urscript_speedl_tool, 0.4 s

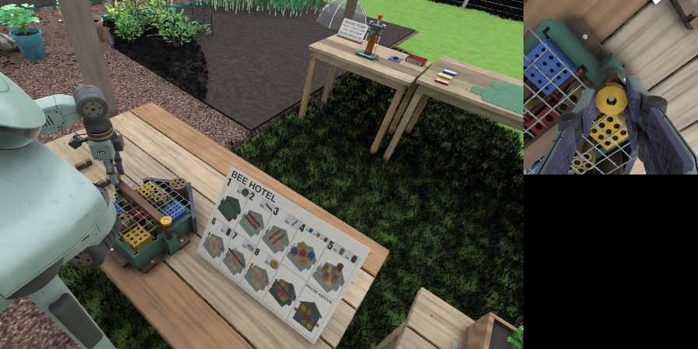R -384 657 655, 1 100 0, -19 0 98, 27. Base. Camera 821, 7 68 73, 99 -10 0

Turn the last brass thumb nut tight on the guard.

speedl(in_tool([0.003, 0.001, 0.000, 0.01, 0.00, 1.96]), a=5)
rq_move(209)
set_base([0.000, 0.000, 0.000])
